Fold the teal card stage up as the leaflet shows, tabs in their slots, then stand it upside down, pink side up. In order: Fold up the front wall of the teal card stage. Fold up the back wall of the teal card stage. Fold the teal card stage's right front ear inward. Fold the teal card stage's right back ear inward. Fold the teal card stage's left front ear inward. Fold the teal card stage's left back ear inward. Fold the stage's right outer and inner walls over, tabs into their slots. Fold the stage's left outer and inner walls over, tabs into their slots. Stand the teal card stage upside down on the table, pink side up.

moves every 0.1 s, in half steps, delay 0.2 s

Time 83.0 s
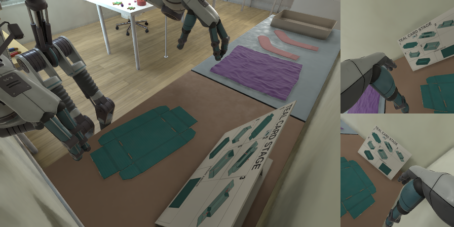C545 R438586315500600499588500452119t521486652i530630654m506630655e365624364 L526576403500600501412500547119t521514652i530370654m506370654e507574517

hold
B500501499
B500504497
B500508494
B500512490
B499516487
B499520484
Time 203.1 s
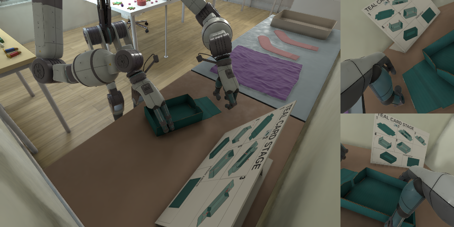C545 R494639383526596500540490409119t522477646i531632653m505629654e363624439 L563643409502600495458505591025t524474633i525411635m508446593e558597551

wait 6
L497516510500498500500
L494530519500496500500
L492536517
L492526503
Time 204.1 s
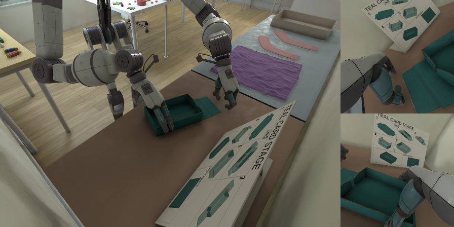C545 R494639383527596500539489409119t522477646i530632653m505629654e363624439 L563644410502600495458506590026t524474633i525410635m508446593e557597551

L489518495
L487508491
L483508492t501500501
L485506491
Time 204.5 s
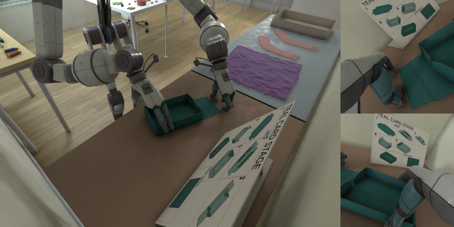C545 R494639383526596500539489409119t522477646i530632653m505629654e363624439 L561649411502600495457506590025t523474632i525410635m508446593e555600553

L489506495
Lt502501502
hold
Lt503502502i500500501
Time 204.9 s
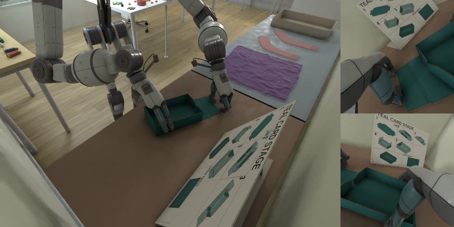C545 R494639383526596500539489409119t522477646i530632653m505629654e363624439 L559649410502600495457505590024t522473632i525410635m508446593e554600551

hold
L496500496t504503502e504498498
L494494497
L494486497
L492478497t505501501
L487470493
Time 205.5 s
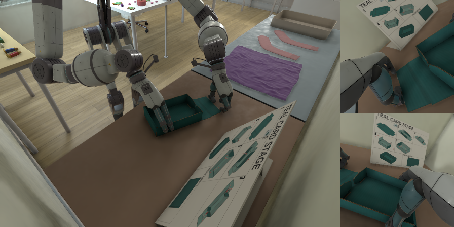C545 R494639383526596500539489409119t520477646i530632653m505629654e363624439 L558648410502600495457505590026t523475634i525410636m508446593e555600551

L481468492t505500500
L475468486
L470470485t505499499
L464476481
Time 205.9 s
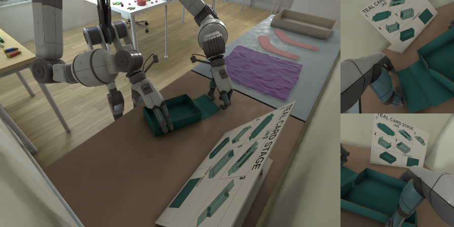C545 R494639382526596500539489409119t520477646i529632653m505629654e362624439 L557643409503600495457506590027t524475635i525410636m508446593e556599550

L460482480
L458492478
L464500481t502500501
L491494495
